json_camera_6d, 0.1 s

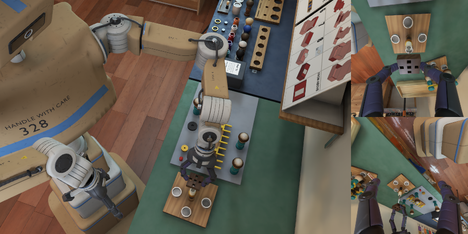R -196 227 893, 17 45 88, -46 -75 48, 126, tips 0 -74 146, 0 74 147. L 67 213 999, -13 76 64, 94 31 -17, 42, tips 0 29 146, 0 -30 146. Base. Camera 1151, 2 -54 -84
{"right": {"position": [-0.196, 0.227, 0.893], "rotation": [-0.873, 0.481, -0.076, -0.456, -0.752, 0.476], "gripper": 0.126, "thumb": [0.000, -0.074, 0.146], "index": [0.000, 0.074, 0.147]}, "left": {"position": [0.067, 0.213, 0.999], "rotation": [0.327, -0.576, 0.750, 0.936, 0.307, -0.172], "gripper": 0.042, "thumb": [0.000, 0.029, 0.146], "index": [0.000, -0.030, 0.146]}, "base": [0.000, 0.000, 0.000]}

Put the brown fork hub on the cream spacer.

{"right": {"position": [-0.196, 0.227, 0.893], "rotation": [-0.873, 0.481, -0.076, -0.456, -0.752, 0.476], "gripper": 0.126, "thumb": [0.000, -0.074, 0.146], "index": [0.000, 0.074, 0.147]}, "left": {"position": [0.066, 0.219, 1.007], "rotation": [0.328, -0.582, 0.744, 0.936, 0.307, -0.173], "gripper": 0.027, "thumb": [0.000, 0.016, 0.143], "index": [0.000, -0.010, 0.141]}, "base": [0.000, 0.000, 0.000]}
